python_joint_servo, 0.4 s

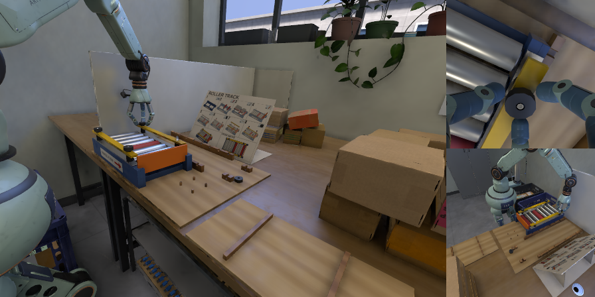R joints -33 40 85 -7 48 42, 462 310 876, 0 -1 -100, 100 -8 0, 35, tips 0 -26 146, 22 12 147, -23 12 147. Torso joints 263. Base. Camera 15 -581 1108, 71 62 -34, 67 -74 6
arm.servo_j([-0.573, 0.705, 1.481, -0.115, 0.841, 0.725])
arm.gripper.move(0.035)
arm.move_thumb(0.000, -0.026, 0.146)
arm.move_index(0.022, 0.012, 0.147)
arm.move_middle(-0.023, 0.012, 0.147)
torso.move(0.263)
base.move(0.000, 0.000, 0.000)

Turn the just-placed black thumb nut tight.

arm.servo_j([-0.571, 0.708, 1.475, -0.111, 0.851, -0.220])
arm.move_thumb(0.000, -0.025, 0.146)
arm.move_index(0.022, 0.012, 0.146)
arm.move_middle(-0.022, 0.012, 0.147)
